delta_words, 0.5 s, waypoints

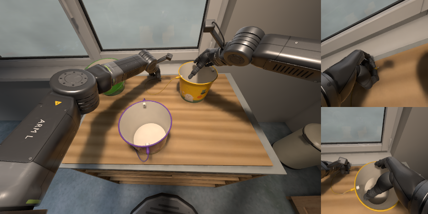R 134 301 451, -52 82 22, 40 0 92, 96, tips 15 -13 123, 21 104 125, 4 107 125, -13 107 121, -28 105 102. L -24 458 588, 24 97 3, 12 0 -99, 0, tips 18 -37 106, 20 -54 108, 6 -45 63, -10 -42 56, -22 -42 51. Base. Head 9 34. Camera 462, -3 78 62, 100 4 0

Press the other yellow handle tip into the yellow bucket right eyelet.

R right 4 away 11 cw 35t500500500i500502500r500500500l500500500 L down 1t501490494i501510494m500500500r500501500l501501500 B500500500
